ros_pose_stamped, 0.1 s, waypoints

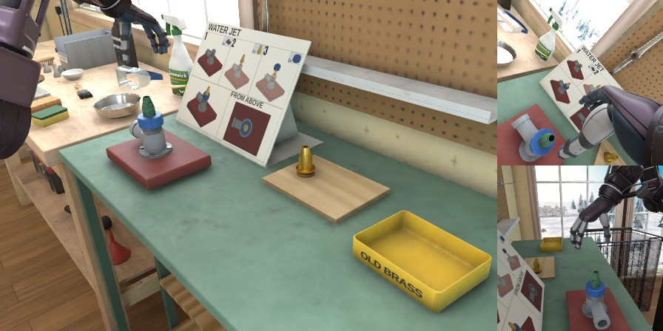R 551 12 268, 0 0 -100, 99 -15 0, 77, tips 13 -5 104, 18 83 105, 3 85 105, -10 85 102, -24 85 87. Base. Camera -213 -718 515, 75 47 -47, 50 -87 -7
pose: {position: {x: 0.5510, y: 0.0119, z: 0.2681}, orientation: {x: -0.759, y: -0.651, z: -0.001, w: 0.002}}
gripper: {position: 0.0769}
thumb: {thumb_x: 0.0127, thumb_y: -0.0054, thumb_z: 0.1044}
index: {index_x: 0.0177, index_y: 0.0834, index_z: 0.1054}
middle: {middle_x: 0.0033, middle_y: 0.0848, middle_z: 0.1052}
ring: {ring_x: -0.0105, ring_y: 0.0848, ring_z: 0.1022}
little: {little_x: -0.0237, little_y: 0.0849, little_z: 0.0875}
base: {forward: 0.0000, left: 0.0000, turn_left: 0.000}

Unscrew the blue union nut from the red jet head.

pose: {position: {x: 0.5441, y: 0.0111, z: 0.2447}, orientation: {x: -0.859, y: -0.513, z: 0.000, w: -0.002}}
gripper: {position: 0.0670}
thumb: {thumb_x: 0.0127, thumb_y: 0.0056, thumb_z: 0.1064}
index: {index_x: 0.0177, index_y: 0.0784, index_z: 0.1064}
middle: {middle_x: 0.0033, middle_y: 0.0828, middle_z: 0.1052}
ring: {ring_x: -0.0105, ring_y: 0.0818, ring_z: 0.1023}
little: {little_x: -0.0237, little_y: 0.0826, little_z: 0.0891}
base: {forward: -0.0002, left: 0.0005, turn_left: 0.001}
